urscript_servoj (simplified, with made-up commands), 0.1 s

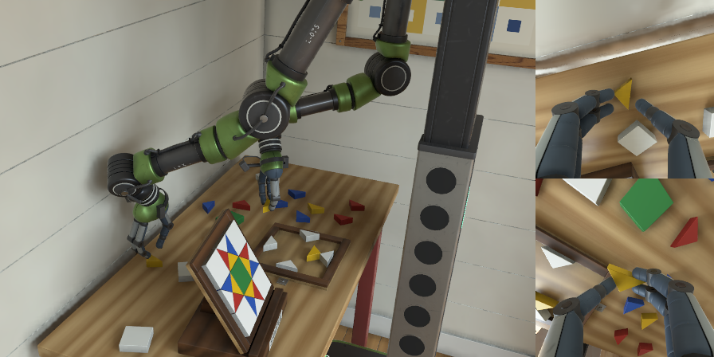R joints -32 -6 84 40 -85 77, 319 8 74, 1 0 -100, 62 -79 0, 20, tips 0 -20 145, 12 19 146, -12 17 146. L joints 19 20 48 32 -92 45, 511 299 52, 6 -2 -100, -32 -95 0, 29, tips 0 24 145, 12 -23 147, -12 -22 147. Torso joints 841. Base. Camera -176 1320 846, 32 -84 -45, -93 -37 3
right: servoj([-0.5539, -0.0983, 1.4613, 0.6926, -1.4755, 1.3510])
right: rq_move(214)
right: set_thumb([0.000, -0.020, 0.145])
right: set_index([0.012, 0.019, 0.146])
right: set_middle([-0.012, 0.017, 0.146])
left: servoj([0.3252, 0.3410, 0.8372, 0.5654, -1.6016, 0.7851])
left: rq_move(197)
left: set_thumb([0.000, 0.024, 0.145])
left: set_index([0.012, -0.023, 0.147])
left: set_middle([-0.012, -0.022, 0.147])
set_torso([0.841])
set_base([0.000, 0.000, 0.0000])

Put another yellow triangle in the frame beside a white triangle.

right: servoj([-0.6143, -0.0792, 1.4392, 0.6727, -1.5717, 1.2400])
right: rq_move(244)
right: set_thumb([0.000, -0.014, 0.143])
right: set_index([0.012, 0.014, 0.145])
right: set_middle([-0.012, 0.013, 0.145])
left: servoj([0.3253, 0.3404, 0.8384, 0.5655, -1.6020, 0.7850])
left: set_thumb([0.000, 0.023, 0.145])
